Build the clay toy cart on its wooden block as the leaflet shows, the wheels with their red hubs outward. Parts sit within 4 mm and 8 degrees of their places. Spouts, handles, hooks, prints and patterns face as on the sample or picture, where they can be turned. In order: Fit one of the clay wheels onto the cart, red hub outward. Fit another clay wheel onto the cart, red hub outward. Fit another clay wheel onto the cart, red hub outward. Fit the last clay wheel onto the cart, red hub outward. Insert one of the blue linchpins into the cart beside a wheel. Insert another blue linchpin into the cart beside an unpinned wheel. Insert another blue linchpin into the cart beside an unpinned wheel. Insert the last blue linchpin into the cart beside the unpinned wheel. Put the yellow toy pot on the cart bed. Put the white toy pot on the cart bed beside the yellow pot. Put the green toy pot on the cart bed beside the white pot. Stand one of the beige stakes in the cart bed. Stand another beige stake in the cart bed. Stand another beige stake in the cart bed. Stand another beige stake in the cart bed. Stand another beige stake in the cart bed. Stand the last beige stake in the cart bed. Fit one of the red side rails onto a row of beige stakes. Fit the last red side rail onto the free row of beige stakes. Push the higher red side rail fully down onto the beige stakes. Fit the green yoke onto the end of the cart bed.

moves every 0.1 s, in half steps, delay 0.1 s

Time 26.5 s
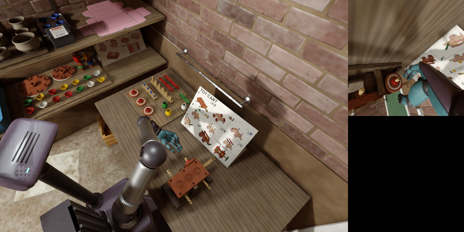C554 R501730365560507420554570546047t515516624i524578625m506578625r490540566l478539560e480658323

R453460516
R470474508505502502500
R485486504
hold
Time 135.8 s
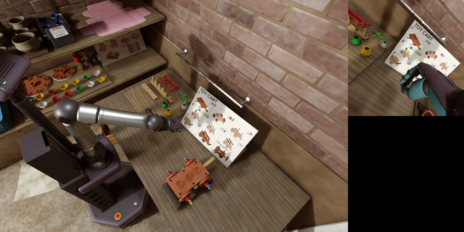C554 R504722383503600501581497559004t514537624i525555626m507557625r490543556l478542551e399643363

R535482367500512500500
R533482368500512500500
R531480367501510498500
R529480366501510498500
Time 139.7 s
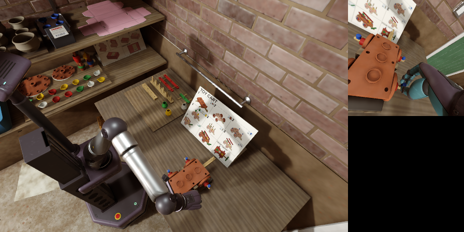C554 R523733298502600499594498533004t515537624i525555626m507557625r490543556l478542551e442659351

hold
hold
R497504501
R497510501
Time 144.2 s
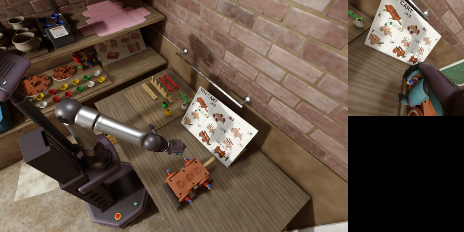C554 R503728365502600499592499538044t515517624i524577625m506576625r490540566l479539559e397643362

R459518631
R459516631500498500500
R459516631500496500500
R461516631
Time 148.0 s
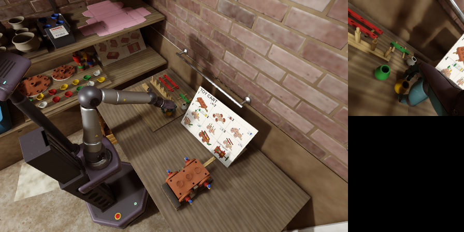C554 R493751445500600500590500544040t515519624i524575625m506574626r490540566l479539559e411649387

Rt500504500i500496500m500495500
Rt500504500i500496500m500495500
Rt500504500i500496500m500495500
Rt500505500i500496500m500495500
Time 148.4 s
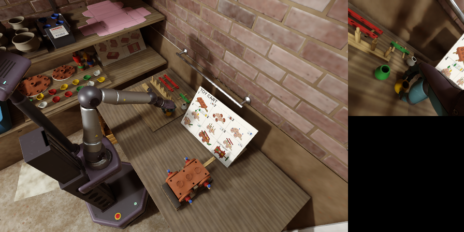C554 R493751445500600500590500544028t515525625i524569625m506567626r490540566l479539559e411649387

Rt500505500i500496500m500495500
Rt500502500i500496500m500500499
Rt500500499i500496500m500500499
Ri500496500
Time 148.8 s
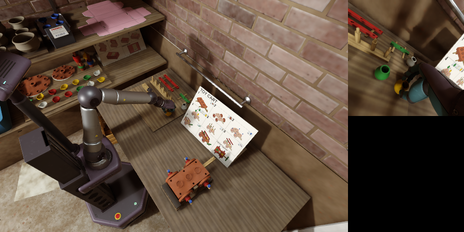C554 R493750445500600500590500544024t515527625i524565625m506566626r490540566l479539559e411649387

Rt500505499i499499500m500498500
Rt500509498i499499499m500496499r500500498l500501498
Rt501508499r500500497l501500497
Rt501507499i500498499
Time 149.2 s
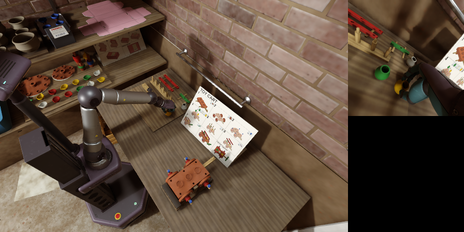C554 R493750445500600500590500544022t515528624i524565625m506566625r490540565l479539558e411649387

Rt501508498i500497499m500495498r500500497l501500497
Rr500500497
Rl500500498
Rm500494498r500500497l500500498
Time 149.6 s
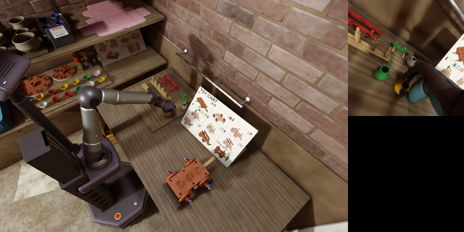C554 R493750445500600500590500544022t515528624i524564625m506566625r490540561l479539555e411649387

hold
R499496497
R499480497r500501498l500501498
R499458497
R501436494
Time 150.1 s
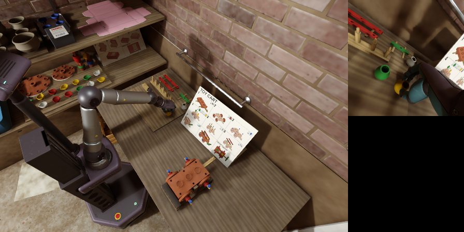C554 R493748445500600500590500544021t515528624i524564625m506565625r491541558l479540552e410648385

R505426485500498500500t500507499i499497499r499501499l500501499
R517432453
R530446417501496498500
R538460390501496498500r500502499l500501500
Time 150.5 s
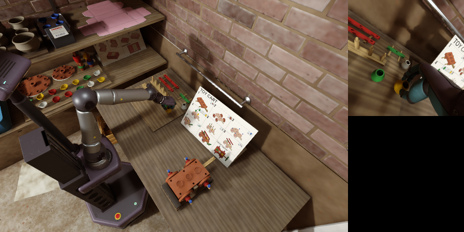C554 R495737441500600500589500545021t515528624i524564625m506565625r490541557l478541551e407646377

R542466381501494498500
R541468378498494499500
R543466379499494497500
R541466378
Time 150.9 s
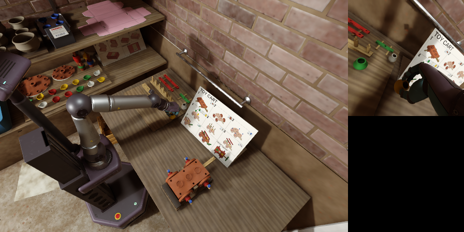C554 R502731420501600500588499548021t515528624i523564625m506565625r490543556l478542551e405644369

R542466376501496498500
R543466379499494497500
R543466379499494497500
R543466379499494497500
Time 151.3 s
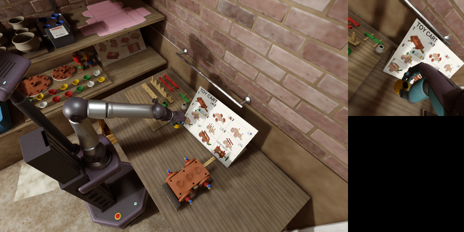C554 R510726399503600500586498550021t515528624i523564625m506565625r490543556l478542551e405644365

R543466379
R541466378500494500500
R541466378498494499500
R541468378499494497500
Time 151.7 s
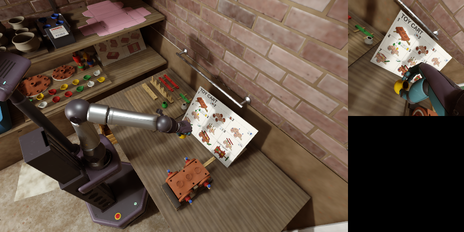C554 R517720378503600500585497553021t515528624i523564625m506565625r490543556l478542551e410645363

R543466379499496497500
R543466379501496498500
R543466379501494498500
R541468378
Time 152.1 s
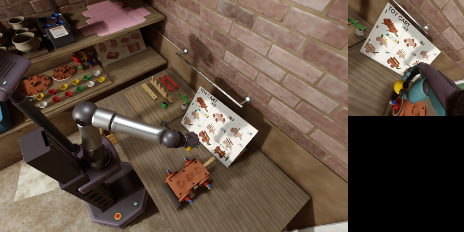C554 R525714357504600500583497556021t515528624i523564625m506565625r490543556l478542551e419647360

R539472384499494497500
R533490401
R525512426499496497500
R513532456i500498500m500494498
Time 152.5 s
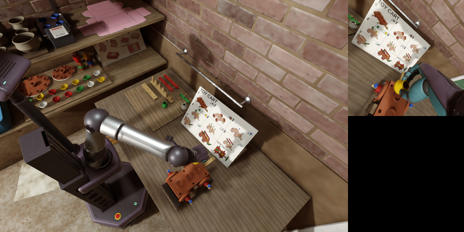C554 R532710337505600500581496558021t515528624i523564625m506565625r490543556l478542551e430651354

R505540480500498500500
R500530496
hold
hold
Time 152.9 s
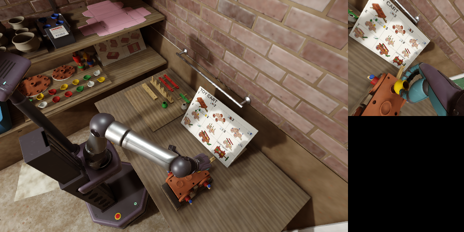C554 R533717333505600500580496559021t515528624i524564625m506565625r490543556l478542551e432652352

hold
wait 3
R497498503
hold
hold
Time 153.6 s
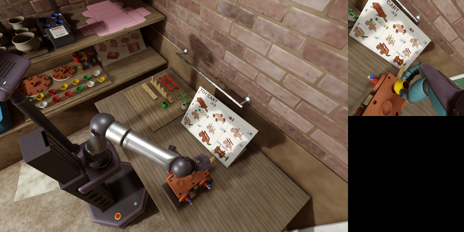C554 R533717334505600500580496559021t515528624i524564625m506565625r490543556l478542551e432652352

hold
hold
R496508498501500498500
R496516498500500496500
R496522498
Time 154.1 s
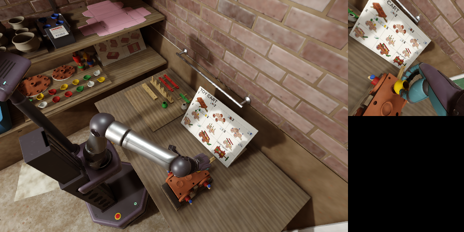C554 R533717334506600500580495559021t515528624i524564625m506565625r490543556l478542551e432652352

R498520499e504502506
hold
hold
hold
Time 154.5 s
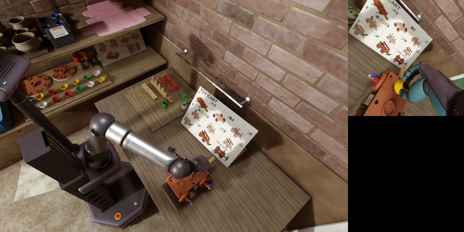C554 R533721334507600500580494559021t515528624i524564625m506565625r490543556l478542551e432653353

hold
Rt501504500i500499500m500497499
Rt500501500i500499500m500499500
Rt500498500i500502500m500502500
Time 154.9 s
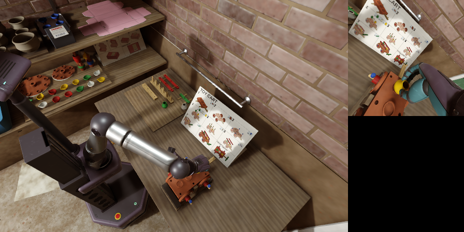C554 R533721334507600500580494559022t515528625i524565625m506565625r490543556l478542551e432653353

Rt500496500i500504500m500505500
Rt500490500i500511500m500511500r500499502l500499501
Rt500490500i500510500m500510500r500500504l500500503
R497500501t500493500r500498506l500499504
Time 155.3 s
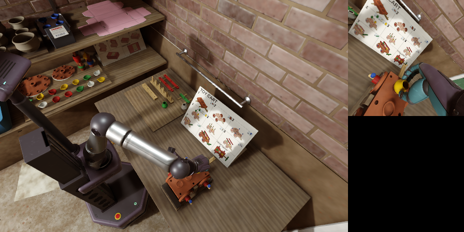C554 R533721334507600500580494559039t515520625i524574625m506574626r490542558l478541552e432652353

Rr500499503
Rr500500502l501497504
Rr500500502l501498503
R498486499l501499503
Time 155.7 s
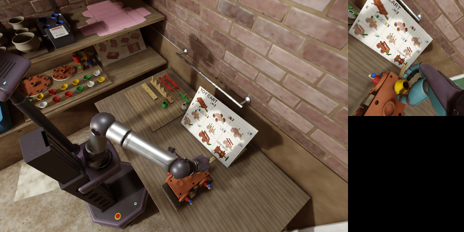C554 R533721334507600500580494559045t515517625i524576625m506577625r490542562l478539557e432652353

R498468499r500500502
R497448507r500500502l500500502
R493440521
R487450549
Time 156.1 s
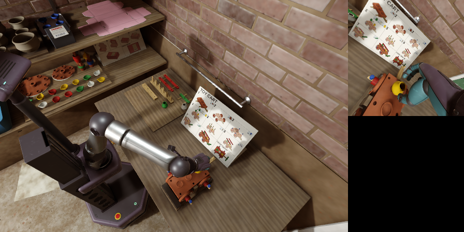C554 R533714335507600500580494559045t515517625i524576625m506577625r490541565l478539560e430652354

R480476583501500503500r500499501
R474500611
R472514626
R471516629
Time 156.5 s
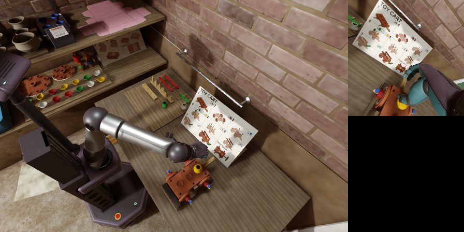C554 R530712352506600500581495559045t515517625i524576625m506577625r490541566l478539560e423648359

R471516629499500502500
R471516629
R471516627
R471516627
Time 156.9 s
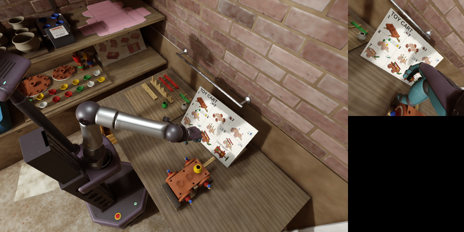C554 R525715375505600499581496559045t515517625i524576625m506577625r490541566l478539560e416646364

R471514627501500503500
R471514627
R471514627
R471516627
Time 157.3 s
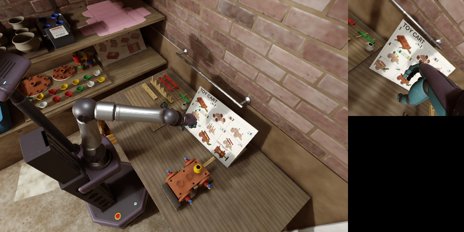C554 R520718398504600500581497559045t515517625i524576625m506577625r490541566l478539560e413646367

R471516627
R471516627501500503500
R471516627
R476516627
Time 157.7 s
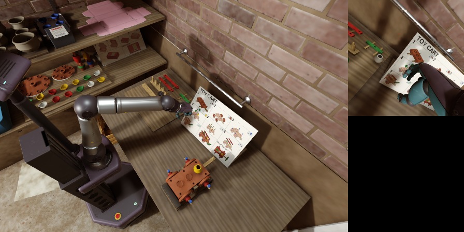C554 R516721420503600500581498559045t515517625i524576625m506577625r490541566l478539560e414646372

R483516626
R498512626499500502500
R516512626
R530522619501500503500
